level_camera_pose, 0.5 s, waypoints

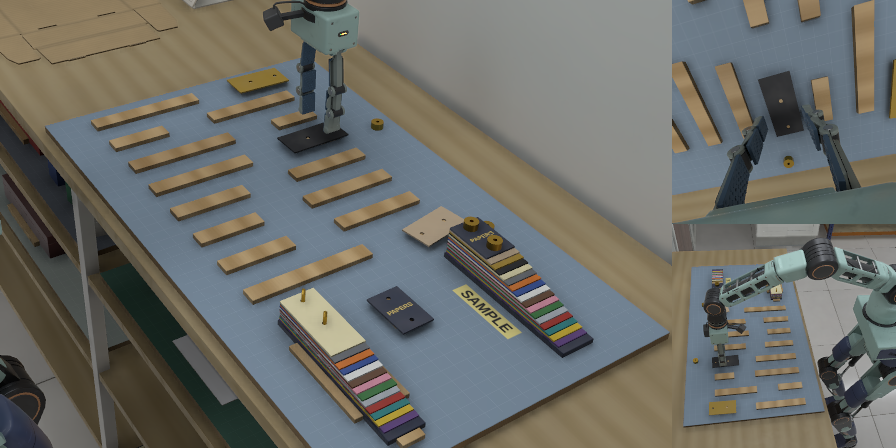R 19 826 1403, 0 100 0, -59 0 81, 55. Base. Camera 894, 3 60 80, 100 -5 0
R505706601500600500441500581055 B500500500

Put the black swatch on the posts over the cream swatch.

R505714601
